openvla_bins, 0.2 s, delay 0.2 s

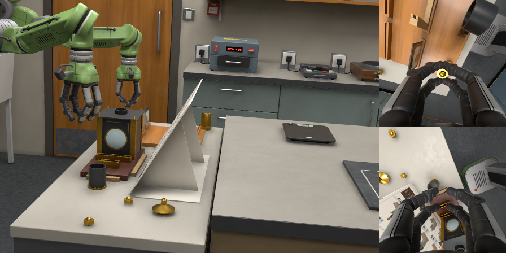R -294 -28 1423, -6 97 25, -86 -18 48, 14, tips 18 -15 147, 18 15 147, -18 14 146, -18 -15 147. L -238 -90 2019, -5 96 26, -98 1 -22, 0, tips 19 4 145, 18 -5 146, -18 -5 146, -18 4 146. Base. Camera 543, 6 -97 -25

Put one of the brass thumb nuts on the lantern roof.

128 128 128 128 128 128 29 128 128 128 128 128 128 128 128 128 128 128 128 126 123 85 131 83 116 0 128 128 128 128 128 128 128 128 128 128 128 128 128 128 128
